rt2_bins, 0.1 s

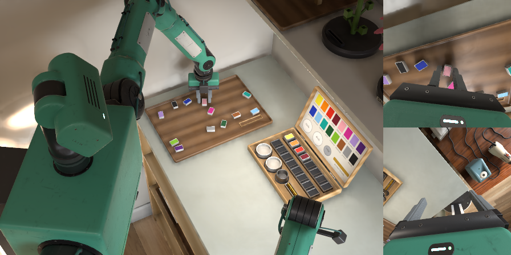R 541 51 237, 0 0 -100, 0 -100 0, 110. L 226 768 26, 1 -1 -100, 99 12 0, 29. Camera 400 -592 1509, -11 63 -77, 99 12 -4

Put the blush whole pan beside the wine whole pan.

0 128 128 128 128 128 128 0 128 128 128 128 128 128 188
